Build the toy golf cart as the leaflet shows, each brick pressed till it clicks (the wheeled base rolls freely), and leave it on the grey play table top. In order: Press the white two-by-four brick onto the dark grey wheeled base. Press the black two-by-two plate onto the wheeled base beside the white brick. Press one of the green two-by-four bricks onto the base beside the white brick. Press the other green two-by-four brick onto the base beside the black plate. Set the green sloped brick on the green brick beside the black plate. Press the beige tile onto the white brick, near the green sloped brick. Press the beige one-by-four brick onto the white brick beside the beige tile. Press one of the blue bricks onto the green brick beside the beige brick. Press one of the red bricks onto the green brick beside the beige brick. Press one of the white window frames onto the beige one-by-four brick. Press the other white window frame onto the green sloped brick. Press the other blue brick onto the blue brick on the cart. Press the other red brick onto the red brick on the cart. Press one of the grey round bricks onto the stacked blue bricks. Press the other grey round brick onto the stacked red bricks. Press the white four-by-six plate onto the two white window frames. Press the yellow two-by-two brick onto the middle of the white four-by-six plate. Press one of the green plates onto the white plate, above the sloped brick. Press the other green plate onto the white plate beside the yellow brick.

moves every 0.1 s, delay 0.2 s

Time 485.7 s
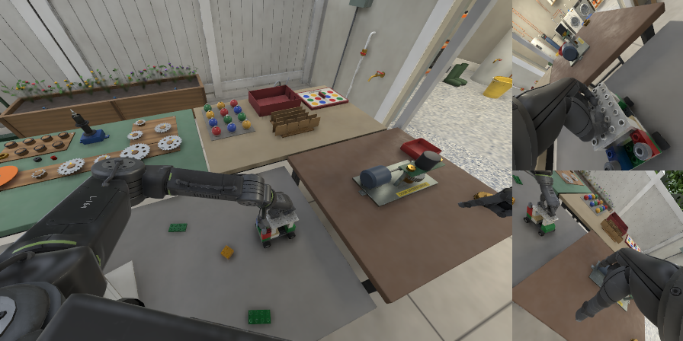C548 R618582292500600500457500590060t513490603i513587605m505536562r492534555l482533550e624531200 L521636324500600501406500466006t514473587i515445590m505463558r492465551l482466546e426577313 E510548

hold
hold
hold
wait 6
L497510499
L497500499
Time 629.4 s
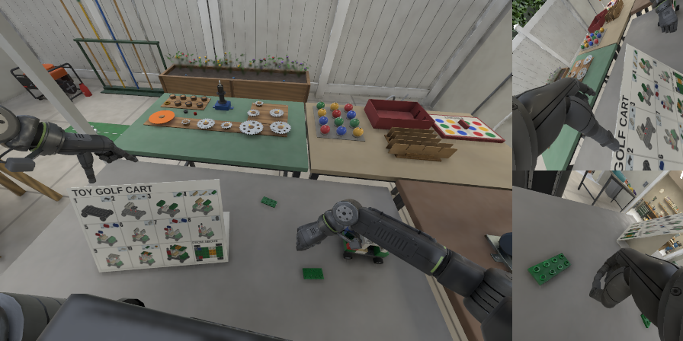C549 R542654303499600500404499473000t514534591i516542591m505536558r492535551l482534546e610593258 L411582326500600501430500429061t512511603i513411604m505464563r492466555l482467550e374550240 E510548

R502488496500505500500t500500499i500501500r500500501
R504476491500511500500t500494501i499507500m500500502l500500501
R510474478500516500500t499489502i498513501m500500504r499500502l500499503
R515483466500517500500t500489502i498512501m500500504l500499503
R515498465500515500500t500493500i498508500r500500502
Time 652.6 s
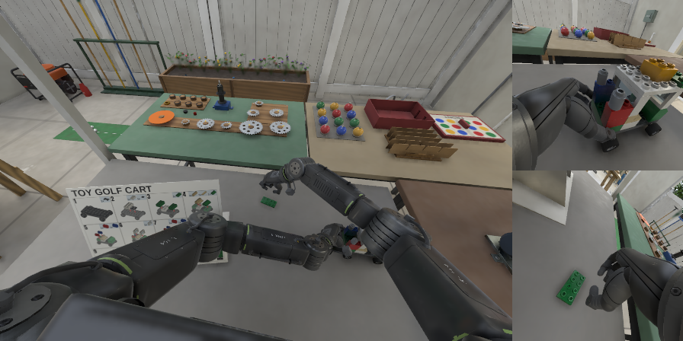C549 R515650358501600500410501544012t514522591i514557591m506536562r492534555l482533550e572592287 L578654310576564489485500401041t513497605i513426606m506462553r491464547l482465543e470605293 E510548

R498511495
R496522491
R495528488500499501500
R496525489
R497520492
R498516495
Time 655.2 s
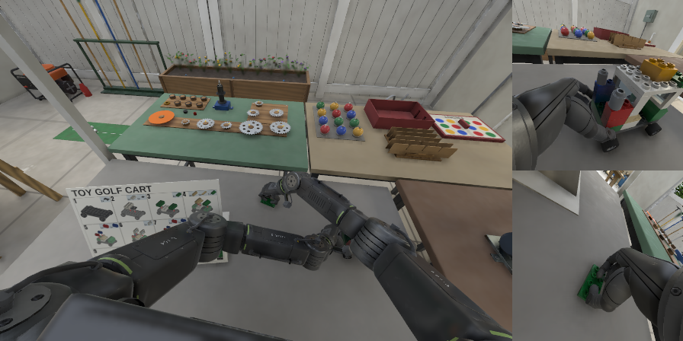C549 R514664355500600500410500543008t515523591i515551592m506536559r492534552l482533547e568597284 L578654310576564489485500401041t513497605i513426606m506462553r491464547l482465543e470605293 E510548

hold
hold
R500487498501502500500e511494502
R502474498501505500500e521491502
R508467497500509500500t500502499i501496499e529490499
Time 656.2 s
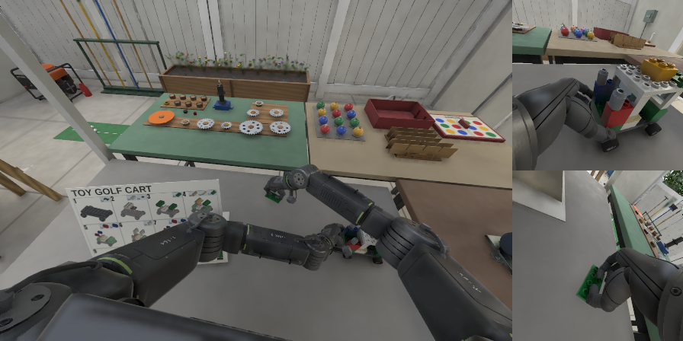C549 R521650353500600501418499558007t515524591i515550592m506536557r492535551l482534547e583593282 L578654310576564489485500401041t513497605i513426606m506462553r491464547l482465543e470605293 E510548

R545470489500520500500
R548469488500520500500
R550470485500521500500
R550471483499522500500
R549475478499522500500
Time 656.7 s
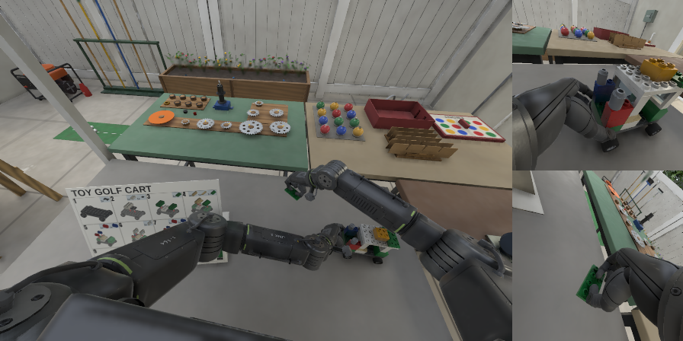C549 R540637349500600501438499579007t515524591i515550592m506536557r492535551l482534547e601589272 L578654310576565489485500401041t513497605i513426606m506462553r491464547l482465543e469605293 E510548

R547478474499522500500
R545484469500522500500
R543487465500522499500
R541492461500522499500
R539495457499522500500e526481456
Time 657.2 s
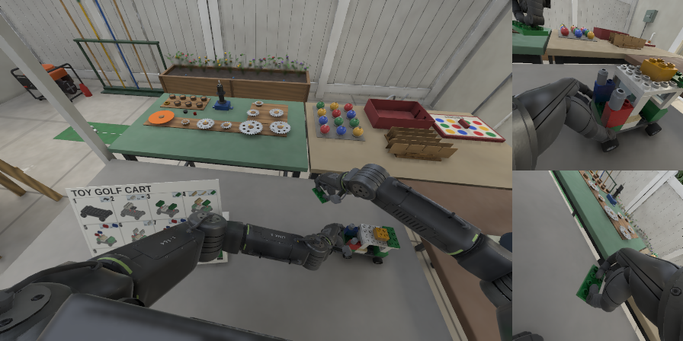C549 R561628338499600501468499595007t515524591i515550592m506536557r492535551l482534547e615584256 L578654310576565489485500401041t513497605i513426606m506462553r491464547l482465543e469605293 E510548

R537499454499521500500e523478456
R534501453499520500500
R531503455499519500500
R527504458499517500500
R523504465499514499500
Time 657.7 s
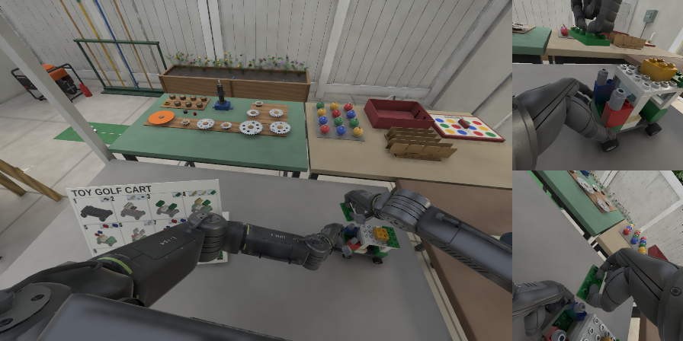C549 R579628318499600501501499600007t515524591i515550592m506536557r492535551l482534547e625575237 L578654310576565489485500401041t513497605i513426606m506462553r491464547l482465543e469605293 E510548

R517503473499511499500
R510502484
R504501492500503500500
hold
hold
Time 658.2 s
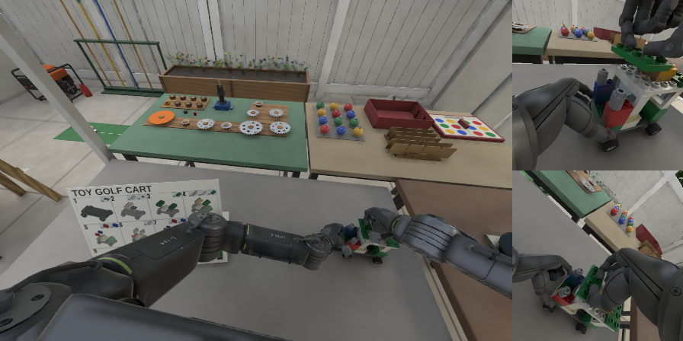C549 R585629309500600500514500599007t515524591i515550592m506536557r492535551l482534547e628568228 L578654310576565489485500401041t513497605i513426606m506462553r491464547l482465543e469605293 E510548

hold
hold
hold
R498499500
hold
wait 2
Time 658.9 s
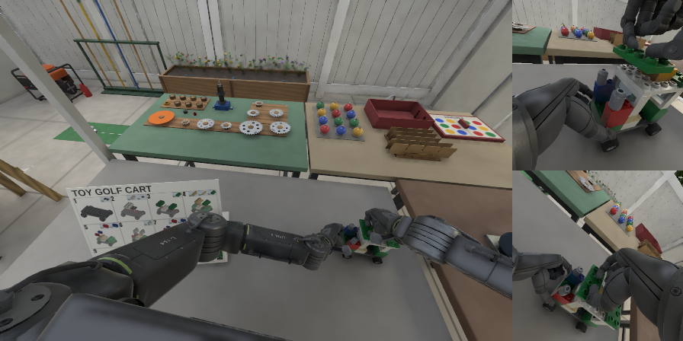C549 R585629309499600501514500599007t515524591i515550592m506536557r492535551l482534547e628568228 L578654310576565489485500401041t513497605i513426606m506462553r491464547l482465543e469605293 E510548

R504503498
R508507498500501500500
R509510498
R506510498
R503506499
R502503500
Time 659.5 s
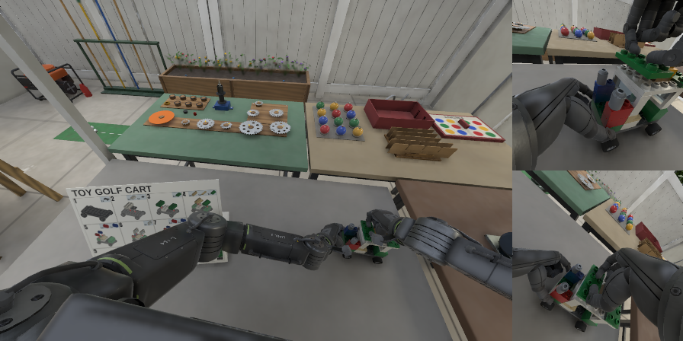C549 R588632309499600500515500599007t515524591i515550592m506536557r492535551l482534547e628567227 L578654310576565489485500401041t513497605i513426606m506462553r491464547l482465543e469605293 E510548

R501501500
hold
R499500499
R499500499
R499501499
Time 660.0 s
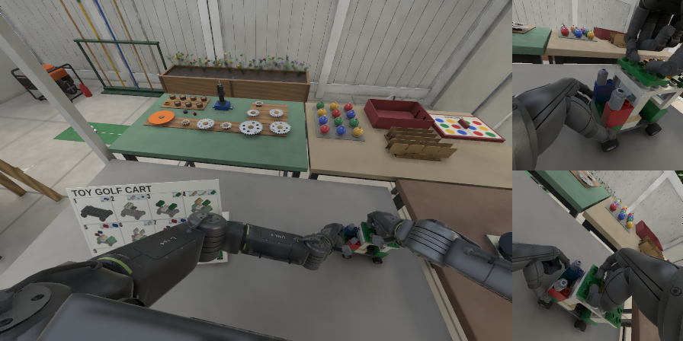C549 R588633309499600500515500599007t515524591i515550592m506536557r492535551l482534547e628567227 L578654310576565489485500401041t513497605i513426606m506462553r491464547l482465543e469605293 E510548

R499502499
R499502498
hold
hold
hold
hold
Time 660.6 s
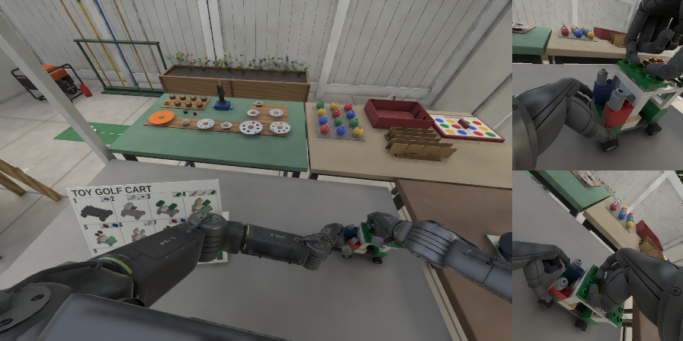C549 R589634309499600501515500599007t515524591i515550592m506536557r492535551l482534547e628568227 L578655310576565489485500401041t513497605i513426606m506462553r491464547l482465543e469605293 E510548

R499501499
R499503499
R499505499
R499507499
R499509499
R499511499
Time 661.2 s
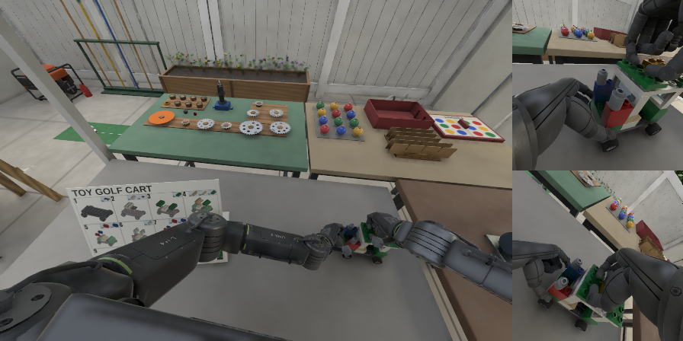C549 R589634309499600501515499599007t515524591i515551592m506536557r492535551l482534547e628568227 L578655310576565489485500401041t513497605i513426606m506462553r491464547l482465543e469605293 E510548

R499512499
R499513499
R500514499
R500514499
hold
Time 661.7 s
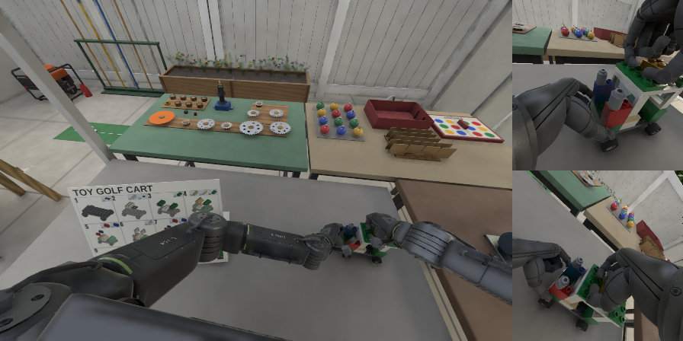C549 R589636309499600501514499599007t515525590i515551591m506536557r492535551l482534547e629569228 L578655311576564489485500401041t512497605i512425606m506462553r491464547l482465543e470605294 E510548

hold
hold
R501514500494500501500
R501514501488500502500
R501514501488500502500
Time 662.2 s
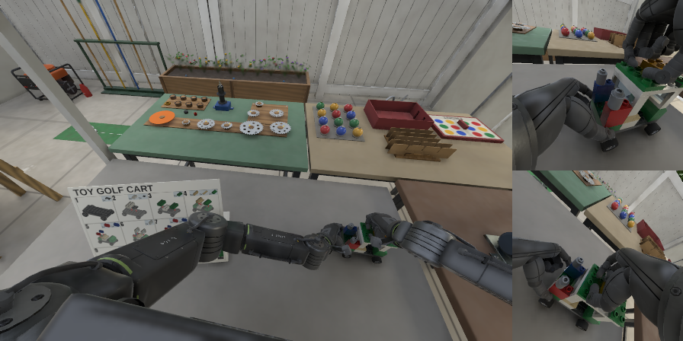C549 R589636310499600499514501599007t515525590i515551591m506536557r492535551l482534547e629569229 L578655311576564489485500401041t512496605i512425606m506462553r491464547l482465543e470605294 E510548

R500514500494500501500
R500514498503501499500
R500514497510501498500
R500514496515501497500
R500514496516500497500
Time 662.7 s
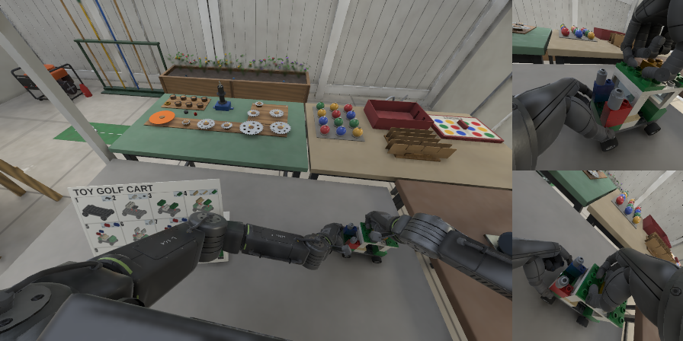C549 R589636310500600499515501599007t515524590i516550590m506536557r492535551l482534547e629570229 L578654311576564489485500401041t512496605i512425606m506462553r491464547l482465543e470605294 E510548

R501501502496500501500 L500501501
hold
hold
hold
hold
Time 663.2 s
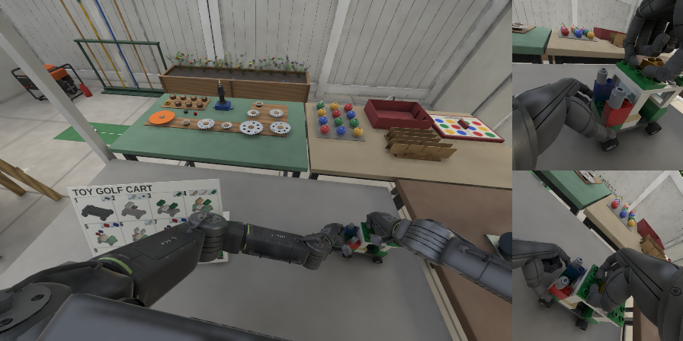C549 R589635309499600497515503599006t515524591i516550591m506536557r492535551l482534547e628569228 L578655311576564488485500401041t514497605i513426606m506462553r491464547l482465543e469605294 E510548

hold
hold
hold
R496486503t500503499
R493468506t500496506i498504507m500500501r500500501
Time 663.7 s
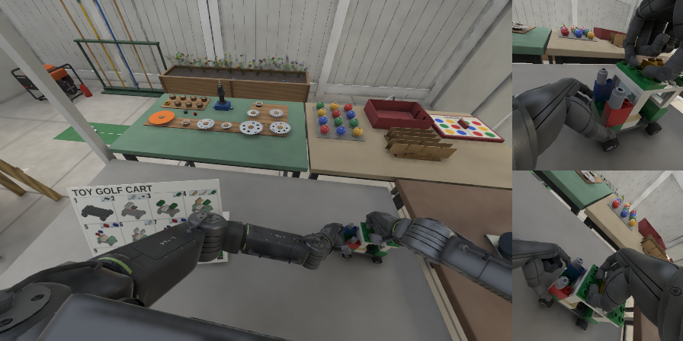C549 R589635310499600498515502599006t515524591i516550591m506536557r492535551l482534547e628569228 L578655311576564489485500401041t514497605i513426606m506462553r491464547l482465543e469605294 E510548

R489448510t500481513i497523514m500500503r500499502l500500501
R487440510t501467512i498537511m500500505r500498503l500499502 Lt499487500
R483444514t499472506r500499503l500499502
R480455518t498484499i501516497l500499502
R479475519t498494498i500506498
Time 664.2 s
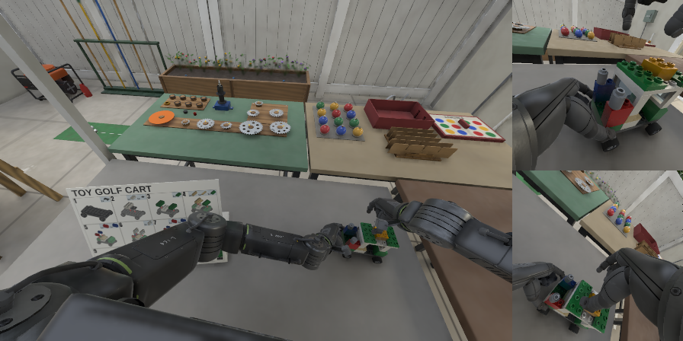C549 R584614314499600498515502599055t515493604i513585605m506536562r492533554l482533549e628567232 L578655311576565489485500401041t513497605i513426606m506462553r491464547l482465543e469605293 E510548

R481493517r500500501l500500501
R486502511
hold
hold
hold
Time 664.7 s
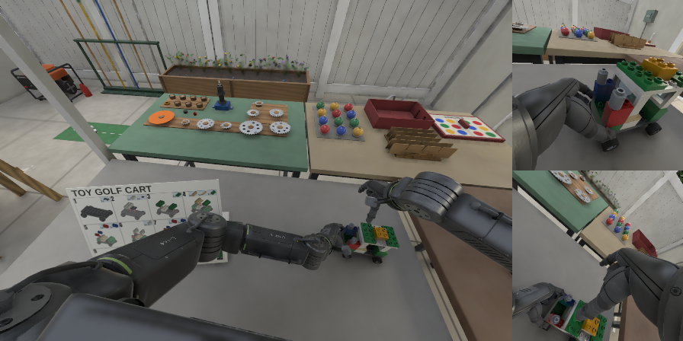C549 R578611320499600498515503599061t513489603i513589604m506536562r492533555l482532550e625573241 L578655310576564489485500401041t513497605i513426606m506462553r491464547l482465543e469605293 E510548

hold
hold
hold
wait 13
L490484499t500492500i500508500
L480468498t500498500i500502500
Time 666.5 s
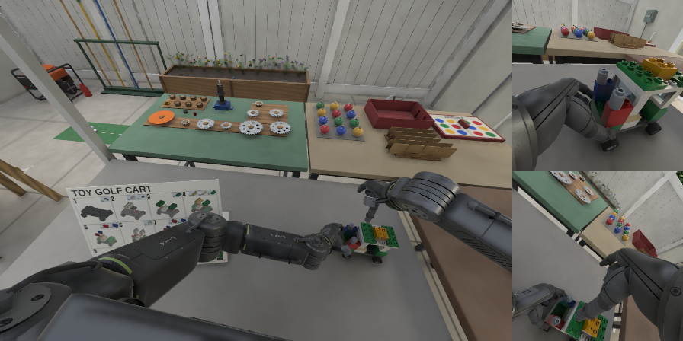C549 R578611320499600498515502599061t513489603i513589604m506536562r492533555l482533550e625573241 L578655310576565489485500401041t513497605i513426606m506462553r491464547l482465543e469605293 E510548

L470453498t500501500i500499500e466484525
L463451496t500502500i500499500e462481525
L457461496t500502500i500499500e458484520
L453476495t500502500i500498500e455490512
L457491496t500506500i500493500m500501502r500500501l500500501e459496505
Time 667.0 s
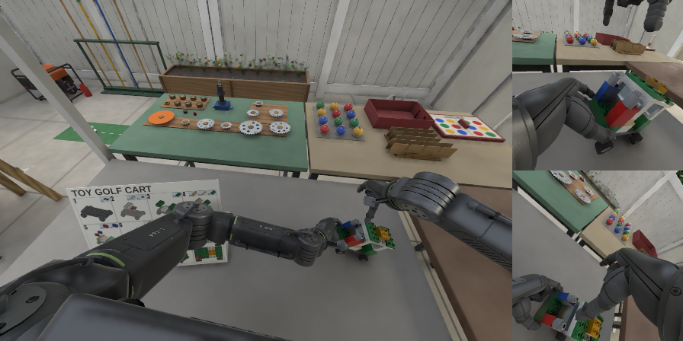C549 R578611320499600498515502599061t513489603i513589604m506536562r492533555l482533550e625573241 L566639309576565489486500401045t513499605i512423606m506462553r491464547l482465543e455600301 E510548

L466500496t500510499i501489499m500501506r500503503l501502503e468499500
L479503498m500502506r500502505l500501503
Lt500505499i500496499m500501506r500501503l501502503
Lm500500504r500500502l500501504
L499500499i500498499r500500502
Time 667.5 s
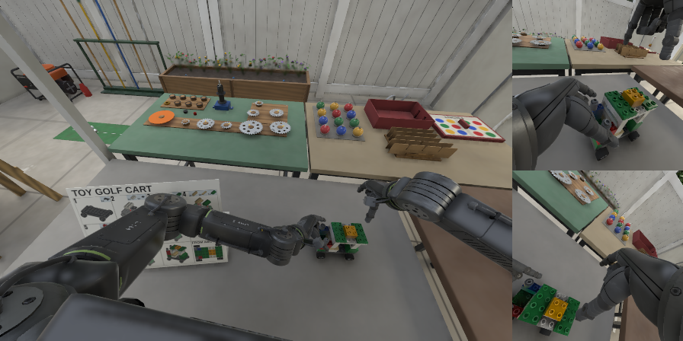C549 R578611320499600498515502599061t513489603i513589604m506536562r492533555l482533550e626573241 L553637308576565489485500401059t513510604i513413605m506464559r491466551l482466546e443599302 E510548

Lm500500502
Lr500500502l501500502
Lr500500502
hold
Lr500500501
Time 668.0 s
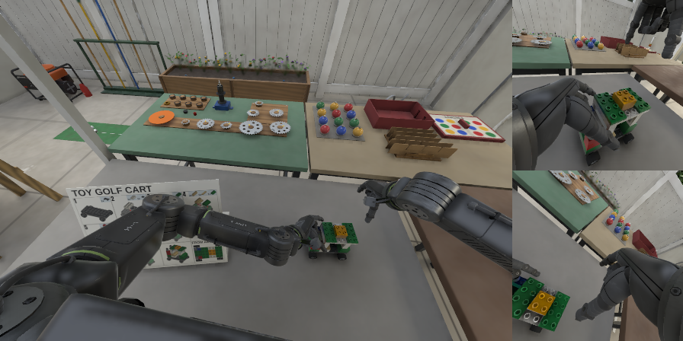C549 R578611320499600498515502599061t513489603i513589604m506536562r492533555l482533550e625573241 L553637308576565489485500401061t513510603i513411604m506464562r492466555l482467550e443599302 E510548

Lr500500501
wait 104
L492492500
L485483500
L475471501
L468464500e470478510
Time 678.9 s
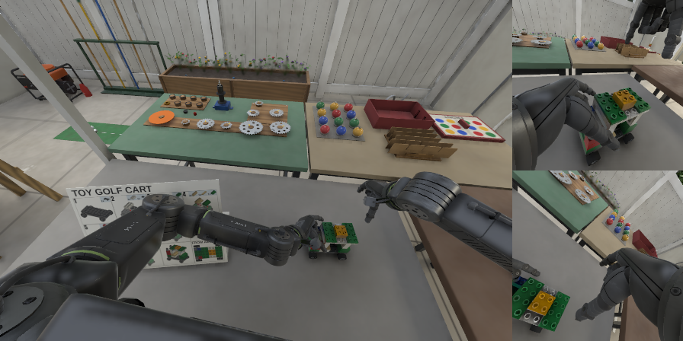C549 R578611320499600498515502599061t513489603i513589604m506536562r492533555l482533550e625573241 L551635308576565489485500401061t513510603i513411604m506464562r492466555l482467550e440598302 E510548

L466462501e468475510
L469465500e470476508
L475471500e475480505
L480478500
L488487500
